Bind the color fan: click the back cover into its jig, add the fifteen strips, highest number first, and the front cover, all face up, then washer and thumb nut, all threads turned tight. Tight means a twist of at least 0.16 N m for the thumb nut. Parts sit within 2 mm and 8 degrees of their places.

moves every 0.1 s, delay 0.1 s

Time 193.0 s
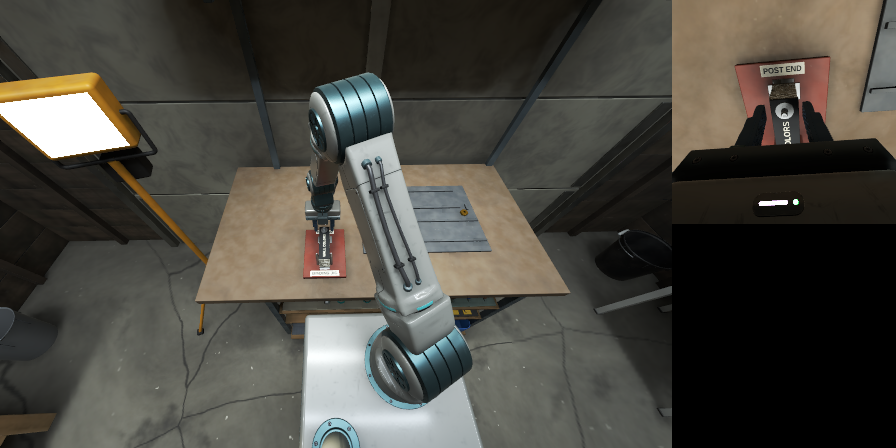C554 R491677371500600500600500502044e505545324

R527483509
R542488509500499500500
R553494509
R558499509500499500500
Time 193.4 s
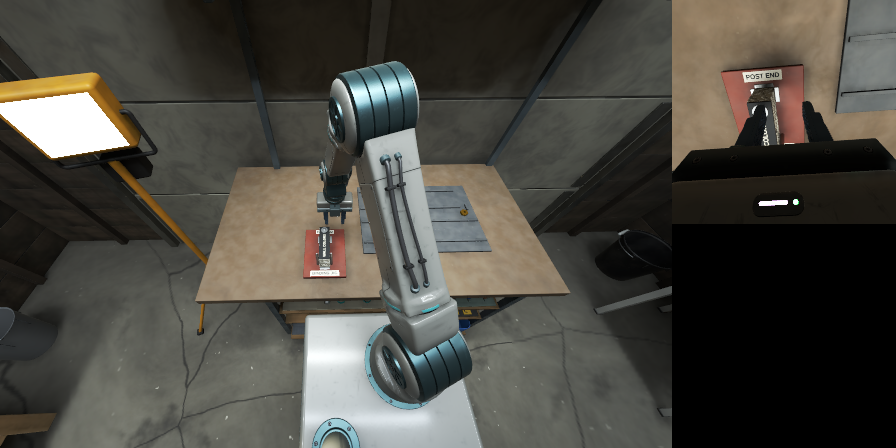C554 R505672375500600500600500503044e515541324

R558501511500499500500
R557503512
R557504512500499500500
R557505513500499499500
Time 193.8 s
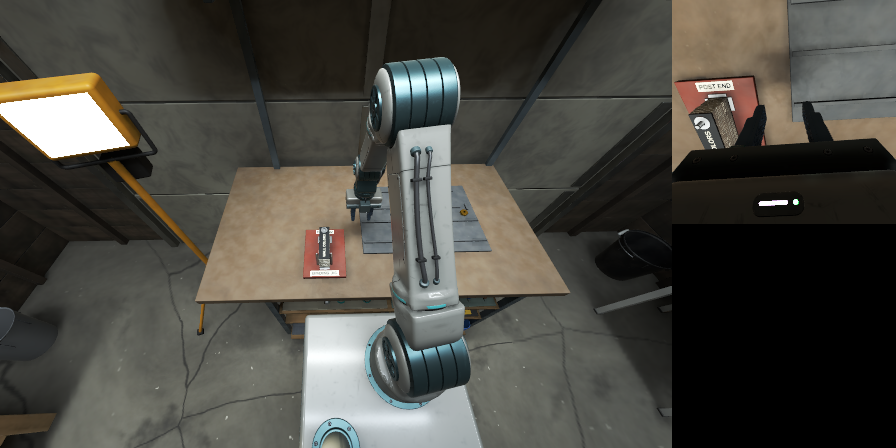C554 R528673379500600500600500504044e528542328

R557506513500498499500
R557506512
R557505513500499500500
R558505513
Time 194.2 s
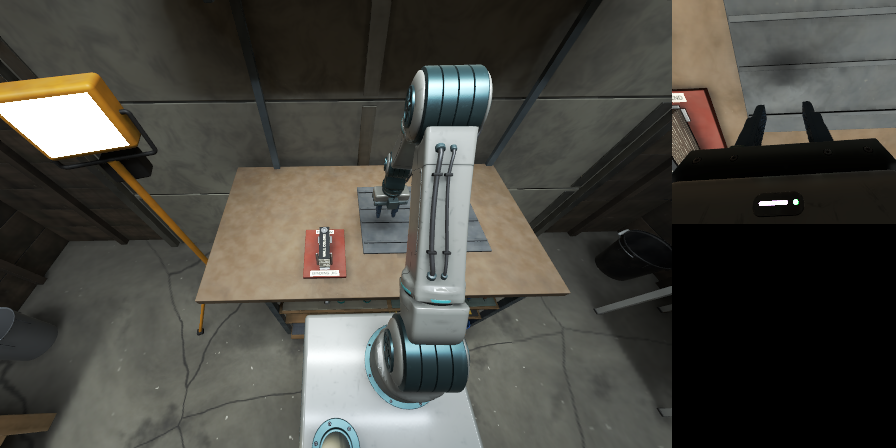C554 R551675384500600500600500506044e541545332

R557506513500499500500
R557506512
R557505513501499500500
R557505513501499500500
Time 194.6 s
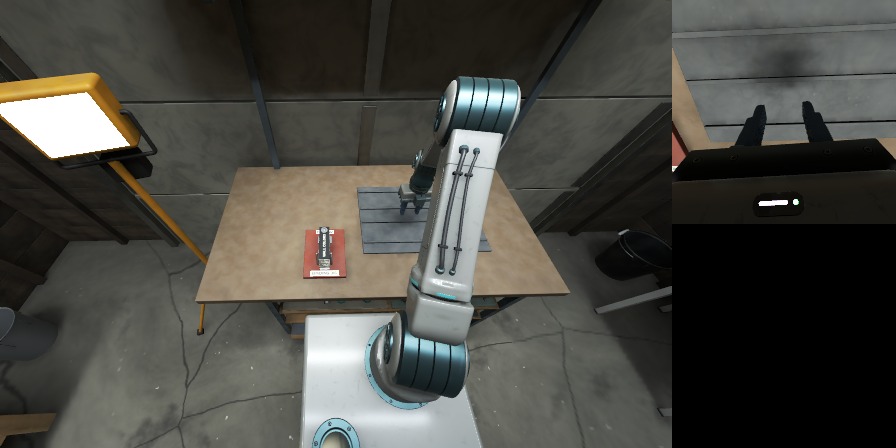C554 R571677388500600499600500507044e552550334

R557505513
R557505513500499499500e528521507
R557505513e527523507
R556506513500498500500e529526506
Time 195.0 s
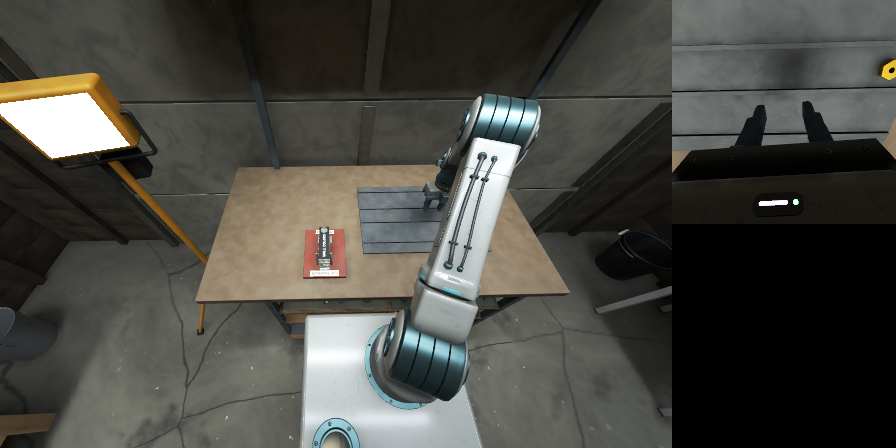C554 R597679394500600500600500509044e567560337

R557506512
R557509512
R554512512501499499500
R546514511
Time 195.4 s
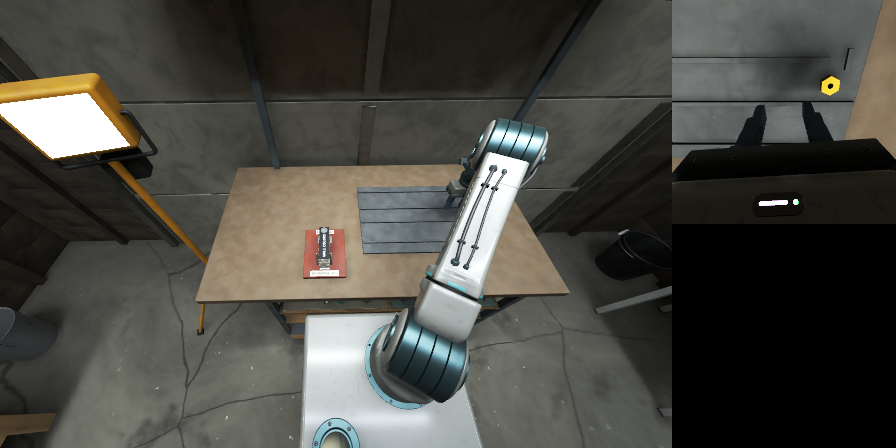C554 R620683399500600500599500511044e580573339

R537513509
R526510506500500500500
R516507503
R508503502
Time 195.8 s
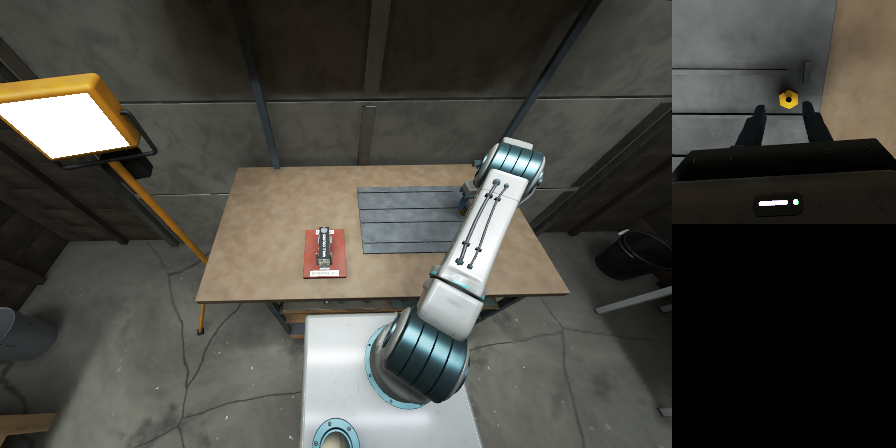C554 R631688401500600500599500511044e586584340

hold
R500500500
hold
hold
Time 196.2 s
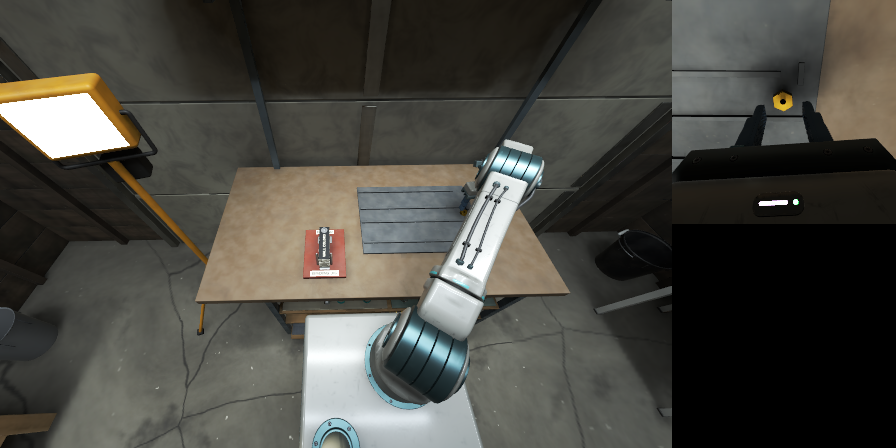C554 R632688401500600500599500511044e587585340

R499508500
R499517500
R499520500
R499515500
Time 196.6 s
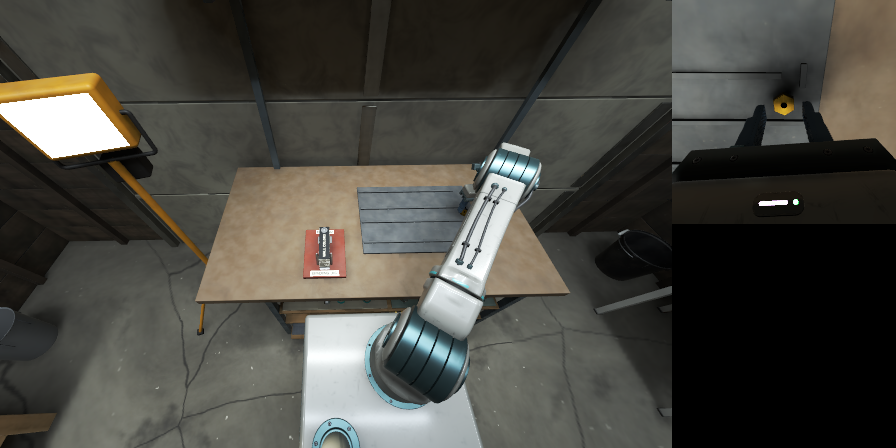C554 R632693401500600500599500511044e587588341

R500510499
R500508500
hold
hold
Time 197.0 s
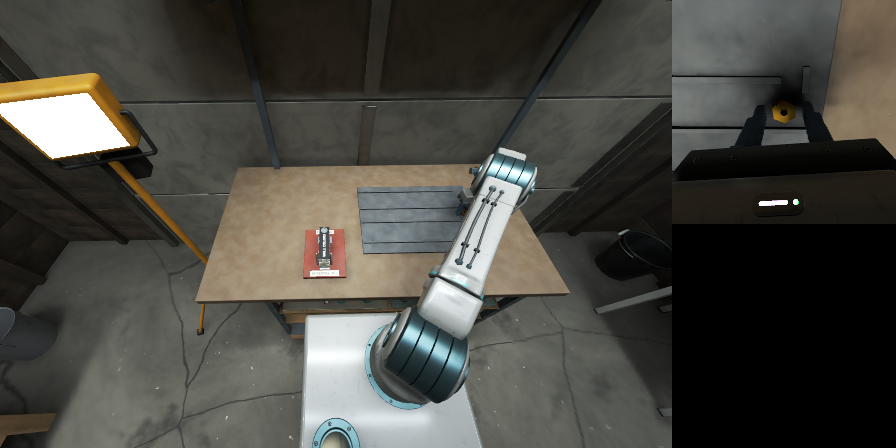C554 R632696401500600500599500511044e588590341

hold
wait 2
R500500500500500500460
R500500500500500500460
R500500500500500500464
